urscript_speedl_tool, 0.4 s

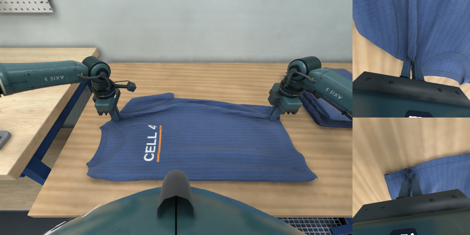R 368 464 419, 0 100 0, 0 0 -100, 6. L -228 464 414, 1 100 0, 0 0 -100, 6. Base. Head 0 48. Camera 1280, 0 74 67, 100 0 0

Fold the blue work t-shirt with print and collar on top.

speedl(in_tool([0.002, 0.038, -0.080, 0.01, -0.02, 0.00]), a=5) # right
rq_move(253) # right
speedl(in_tool([0.001, 0.037, -0.082, 0.00, 0.00, 0.00]), a=5) # left
rq_move(239) # left
set_base([0.000, 0.000, 0.000])
set_head([0.00, 0.00])
